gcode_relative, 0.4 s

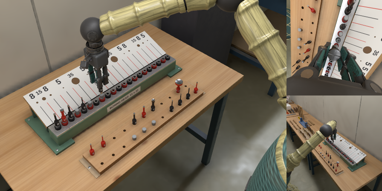R 857 -101 210, 0 0 -100, 97 -24 -1, 32. Base. Camera 219 600 1043, 37 -61 -70, -85 -53 0

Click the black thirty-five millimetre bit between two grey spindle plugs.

G91 G1 X13.5 Y15.3 Z-29.5 A0.0 B0.0 C0.0 S0.0
